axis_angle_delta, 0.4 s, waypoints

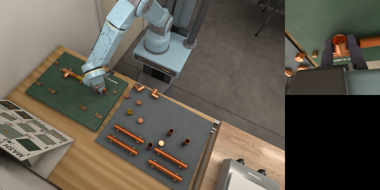R 543 -100 54, -1 -1 -100, -1 -100 1, 26. Base. Camera 873 254 883, -45 -17 -88, -46 89 7

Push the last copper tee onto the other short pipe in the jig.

position: 0.0 0.0 -0.4; rotation: -0.67 -0.65 -0.35 0.1; gripper: 0.0
base: 0.0 -0.1 0.0
